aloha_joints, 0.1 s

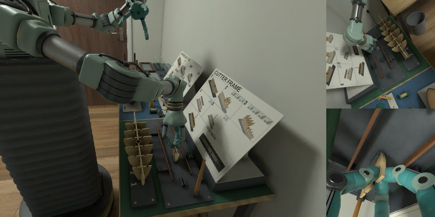R joints 67 43 -89 78 95 -105 81, 523 -393 869, -6 -33 -94, 99 -16 0, 0, tips 0 -9 145, 6 5 144, -4 5 145. L joints 75 31 -45 92 -91 101 -164, 477 29 1272, -23 -83 -50, -96 28 -3, 142, tips 0 82 147, 71 -41 147, -71 -41 147. Torso joints 474. Base. Camera 249 -878 1367, 34 79 -51, 93 -36 7
[1.307, 0.537, -0.788, 1.603, -1.590, 1.764, -2.871, 1.00, 0.000, 0.082, 0.147, 0.071, -0.041, 0.147, -0.071, -0.041, 0.147, 1.164, 0.758, -1.551, 1.358, 1.663, -1.827, 1.414, 0.00, 0.000, -0.009, 0.145, 0.006, 0.005, 0.144, -0.004, 0.005, 0.145, 0.474, 0.000, 0.000, 0.000]

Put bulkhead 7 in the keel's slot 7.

[1.307, 0.537, -0.788, 1.604, -1.590, 1.764, -2.871, 1.00, 0.000, 0.082, 0.147, 0.071, -0.041, 0.147, -0.071, -0.041, 0.147, 1.199, 0.771, -1.559, 1.401, 1.700, -1.876, 1.446, 0.23, 0.000, 0.018, 0.126, -0.023, -0.013, 0.117, 0.025, -0.015, 0.114, 0.474, 0.000, 0.000, 0.000]
